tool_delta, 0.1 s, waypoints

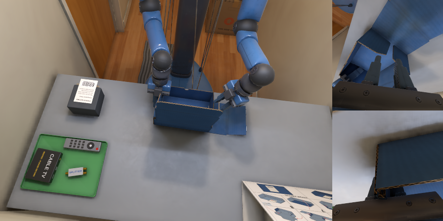R 2 873 427, -6 92 -39, 99 0 -15, 15. L 259 785 385, -39 92 -6, 34 8 -94, 31. Base. Camera 896, 4 91 41, 100 -5 0

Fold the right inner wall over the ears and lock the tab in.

R507501520500498500497 L500503503501500449495 B501500500
